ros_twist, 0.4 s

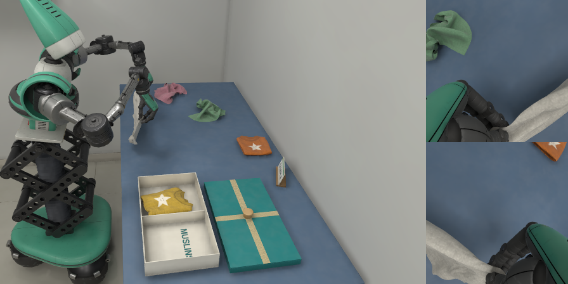R 421 -148 185, -44 1 -90, 90 1 -44, 0, tips 15 41 124, 22 52 126, 4 52 125, -13 47 122, -28 49 109. L 419 144 185, -45 0 -89, -89 0 45, 0, tips 15 -41 125, 22 -52 126, 6 -49 126, -12 -47 122, -28 -49 109. Base. Camera 384 -1653 990, 20 83 -52, 98 -20 7

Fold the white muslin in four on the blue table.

right_twist: {linear: {x: 0.045, y: -0.001, z: -0.049}, angular: {x: 0.00, y: 0.05, z: 0.00}}
right_gripper: {position: 0.000}
right_thumb: {thumb_x: 0.000, thumb_y: 0.000, thumb_z: 0.000}
right_index: {index_x: 0.000, index_y: 0.000, index_z: 0.000}
right_middle: {middle_x: 0.000, middle_y: 0.000, middle_z: 0.000}
right_ring: {ring_x: 0.000, ring_y: 0.000, ring_z: 0.000}
right_little: {little_x: 0.000, little_y: 0.000, little_z: 0.000}
left_twist: {linear: {x: 0.045, y: 0.000, z: -0.049}, angular: {x: 0.00, y: 0.05, z: 0.00}}
left_gripper: {position: 0.000}
left_thumb: {thumb_x: 0.000, thumb_y: 0.000, thumb_z: 0.000}
left_index: {index_x: 0.000, index_y: 0.000, index_z: 0.000}
left_middle: {middle_x: 0.000, middle_y: 0.000, middle_z: 0.000}
left_ring: {ring_x: 0.000, ring_y: 0.000, ring_z: 0.000}
left_little: {little_x: 0.000, little_y: 0.000, little_z: 0.000}
cmd_vel: {linear: {x: 0.000, y: 0.000}, angular: {z: 0.000}}
